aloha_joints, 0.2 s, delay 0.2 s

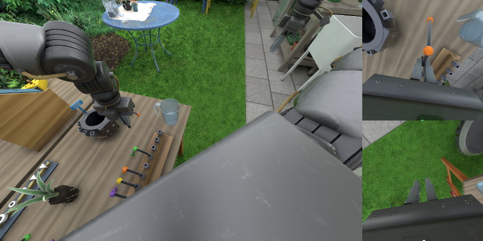R joints -15 130 -18 77 -53 49 -118, 395 -704 262, 12 7 -99, -54 84 0, 16. L joints 114 3 -109 107 -66 19 -18, 444 22 141, -2 0 -100, -53 -85 1, 7. Torso joints 671. Base. Camera 110 -36 553, 46 -28 -84, -51 -86 0
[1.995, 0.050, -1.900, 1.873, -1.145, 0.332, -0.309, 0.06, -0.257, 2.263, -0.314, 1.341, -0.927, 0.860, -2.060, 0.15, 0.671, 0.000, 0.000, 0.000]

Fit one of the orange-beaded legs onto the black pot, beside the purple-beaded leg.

[2.022, 0.057, -2.008, 1.733, -1.089, 0.395, -0.794, 0.00, -0.258, 2.264, -0.314, 1.340, -0.927, 0.861, -2.061, 0.15, 0.670, 0.000, 0.000, 0.000]
